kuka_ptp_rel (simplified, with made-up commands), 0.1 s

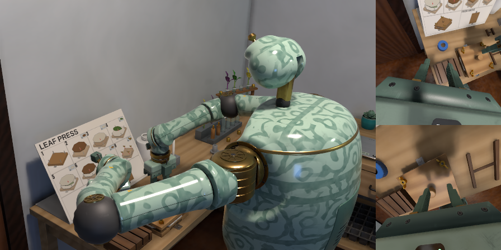R joints 83 12 -99 82 108 -93 -70, 470 -24 922, 0 0 -100, -18 -98 0, 42. L joints 92 70 -102 126 72 -55 -127, 468 244 1023, 52 -30 -80, -49 -87 0, 42. Torso joints 384. Base. Camera -323 973 1759, 51 -75 -42, -81 -58 4

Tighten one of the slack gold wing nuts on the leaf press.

R: PTP_REL {A1 -0.44, A2 0.69, A3 0.71, A4 -1.11, A5 -0.23, A6 -0.36, A7 -5.73}
L: PTP_REL {A1 -0.01, A2 0.04, A3 -0.01, A4 -0.01, A5 0.01, A6 0.05, A7 -0.07}
